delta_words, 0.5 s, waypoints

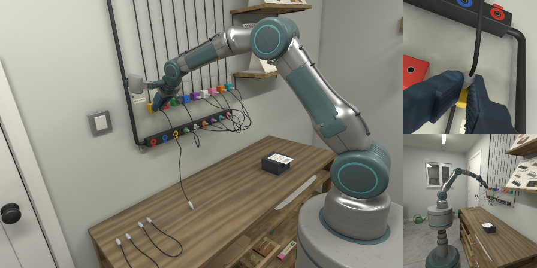R -226 255 1065, -52 69 50, -70 -1 -72, 9. Base. Camera 716, -3 35 94, 100 9 0

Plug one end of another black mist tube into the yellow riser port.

R left 6 up 1 away 7 tipaway 0 close 9 B500500500
